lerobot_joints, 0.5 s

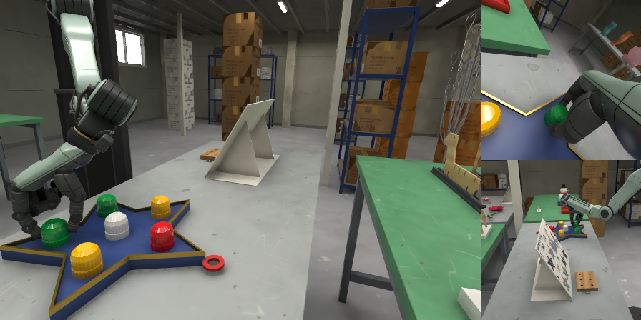R joints -14 31 74 -38 -109 92, 669 20 56, 1 0 -100, 1 -100 0, 23, tips 20 27 149, 20 84 150, 8 54 76, -13 51 67. Torso joints 698. Base. Camera 1209 192 330, -90 34 -28, 35 94 3
{"j1.pos": -14.1, "j2.pos": 31.2, "j3.pos": 73.7, "j4.pos": -38.4, "j5.pos": -109.3, "j6.pos": 91.8, "grip.pos": 20, "thumb_x.pos": 20.3, "thumb_y.pos": 27.3, "thumb_z.pos": 148.7, "index_x.pos": 19.7, "index_y.pos": 83.8, "index_z.pos": 150.1, "middle_x.pos": 8.4, "middle_y.pos": 54.2, "middle_z.pos": 76.0, "ring_x.pos": -13.3, "ring_y.pos": 51.2, "ring_z.pos": 67.0, "t1.pos": 697.5, "forward.pos": 0.0, "left.pos": 0.0, "turn_left.pos": 0.0}

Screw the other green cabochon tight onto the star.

{"j1.pos": -14.2, "j2.pos": 30.0, "j3.pos": 76.0, "j4.pos": -38.8, "j5.pos": -107.7, "j6.pos": 87.2, "grip.pos": 22, "thumb_x.pos": 20.7, "thumb_y.pos": 24.7, "thumb_z.pos": 148.8, "index_x.pos": 19.7, "index_y.pos": 86.0, "index_z.pos": 150.4, "middle_x.pos": 8.4, "middle_y.pos": 53.4, "middle_z.pos": 76.5, "ring_x.pos": -13.3, "ring_y.pos": 50.2, "ring_z.pos": 67.0, "t1.pos": 697.4, "forward.pos": -0.3, "left.pos": 0.0, "turn_left.pos": 0.0}
